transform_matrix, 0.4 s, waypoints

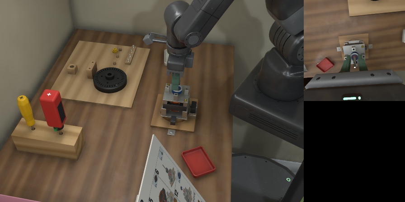R 317 214 935, 0 0 -100, 43 -90 0, 22. Camera -86 896 1633, 42 -58 -70, -81 -59 1
matrix: 0.902 0.431 0.001 0.317 0.431 -0.902 -0.001 0.214 0.000 0.001 -1.000 0.935; gripper: 0.022

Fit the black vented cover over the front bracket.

matrix: 0.898 0.439 0.004 0.340 0.439 -0.898 0.000 0.214 0.004 0.001 -1.000 0.999; gripper: 0.044
